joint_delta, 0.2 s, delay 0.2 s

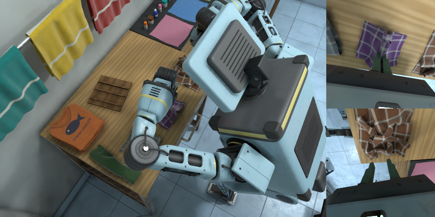R joints 137 50 -76 118 106 -106 -28, 448 -218 896, -1 0 -100, 99 17 -1, 35. L joints 151 31 -99 113 109 -85 80, 457 101 860, 1 -1 -100, 1 -100 1, 4. Torso joints 231. Base. Camera 180 563 1811, 26 -40 -88, -86 -51 -2

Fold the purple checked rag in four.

R499500499500499501500500 L518500545450534435362501 B500500500
